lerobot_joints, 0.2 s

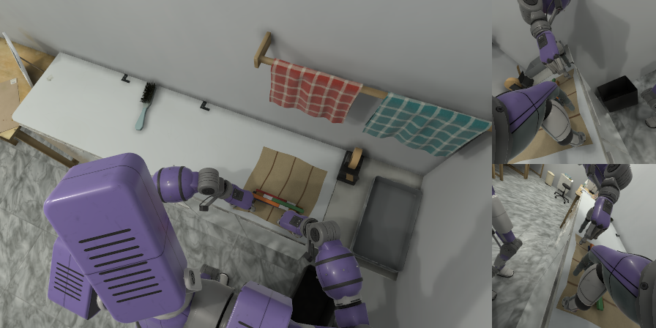R joints 25 52 -30 114 73 -62 -48, 340 -173 828, -1 -2 -100, 21 98 -3, 31, tips 15 15 124, 15 78 125, 6 44 74, -10 41 67. L joints 54 37 -67 111 58 -57 -21, 350 12 829, 0 3 -100, -15 99 3, 31, tips 15 -17 125, 15 -81 126, 6 -44 74, -10 -40 66. Torso joints 484. Base. Camera 144 -190 1965, 30 21 -93, 39 -92 -8
{"right_j1.pos": 25.0, "right_j2.pos": 51.9, "right_j3.pos": -30.2, "right_j4.pos": 113.6, "right_j5.pos": 72.5, "right_j6.pos": -62.4, "right_j7.pos": -47.7, "right_grip.pos": 32, "right_thumb_x.pos": 14.8, "right_thumb_y.pos": 15.0, "right_thumb_z.pos": 124.4, "right_index_x.pos": 14.8, "right_index_y.pos": 78.2, "right_index_z.pos": 125.3, "right_middle_x.pos": 5.8, "right_middle_y.pos": 43.6, "right_middle_z.pos": 74.3, "right_ring_x.pos": -10.0, "right_ring_y.pos": 40.5, "right_ring_z.pos": 66.5, "left_j1.pos": 53.7, "left_j2.pos": 37.4, "left_j3.pos": -66.8, "left_j4.pos": 110.6, "left_j5.pos": 58.1, "left_j6.pos": -57.2, "left_j7.pos": -21.4, "left_grip.pos": 32, "left_thumb_x.pos": 14.8, "left_thumb_y.pos": -16.7, "left_thumb_z.pos": 124.6, "left_index_x.pos": 15.1, "left_index_y.pos": -81.4, "left_index_z.pos": 125.8, "left_middle_x.pos": 6.3, "left_middle_y.pos": -43.7, "left_middle_z.pos": 74.3, "left_ring_x.pos": -10.3, "left_ring_y.pos": -40.2, "left_ring_z.pos": 66.5, "t1.pos": 484.5, "forward.pos": 0.0, "left.pos": 0.0, "turn_left.pos": 0.0}

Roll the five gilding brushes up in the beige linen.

{"right_j1.pos": 24.9, "right_j2.pos": 51.8, "right_j3.pos": -30.3, "right_j4.pos": 113.3, "right_j5.pos": 72.4, "right_j6.pos": -62.3, "right_j7.pos": -47.9, "right_grip.pos": 30, "right_thumb_x.pos": 14.8, "right_thumb_y.pos": 17.0, "right_thumb_z.pos": 124.4, "right_index_x.pos": 14.7, "right_index_y.pos": 75.8, "right_index_z.pos": 125.3, "right_middle_x.pos": 5.8, "right_middle_y.pos": 43.6, "right_middle_z.pos": 74.3, "right_ring_x.pos": -10.0, "right_ring_y.pos": 40.5, "right_ring_z.pos": 66.4, "left_j1.pos": 53.6, "left_j2.pos": 37.4, "left_j3.pos": -66.9, "left_j4.pos": 110.3, "left_j5.pos": 58.1, "left_j6.pos": -57.0, "left_j7.pos": -21.6, "left_grip.pos": 28, "left_thumb_x.pos": 14.7, "left_thumb_y.pos": -17.4, "left_thumb_z.pos": 124.6, "left_index_x.pos": 15.1, "left_index_y.pos": -76.4, "left_index_z.pos": 125.8, "left_middle_x.pos": 6.3, "left_middle_y.pos": -43.7, "left_middle_z.pos": 74.2, "left_ring_x.pos": -10.3, "left_ring_y.pos": -40.2, "left_ring_z.pos": 66.3, "t1.pos": 484.5, "forward.pos": 0.0, "left.pos": 0.0, "turn_left.pos": 0.0}
